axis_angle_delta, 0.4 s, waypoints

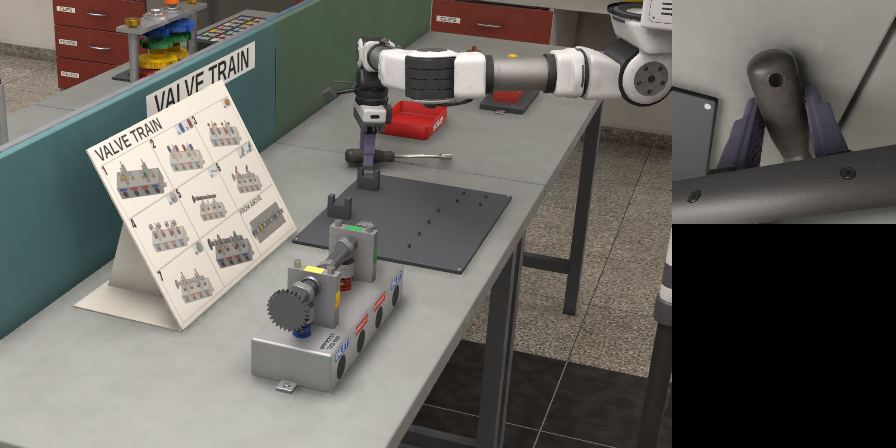R 777 -145 880, 3 1 -100, 49 -87 0, 33. Base. Camera 92 1967 1671, 31 -87 -39, -94 -35 3

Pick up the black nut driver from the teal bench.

position: 0.0 0.0 -0.7; rotation: -0.56 0.83 0.03 0.1; gripper: 0.1
base: 0.0 0.0 0.0
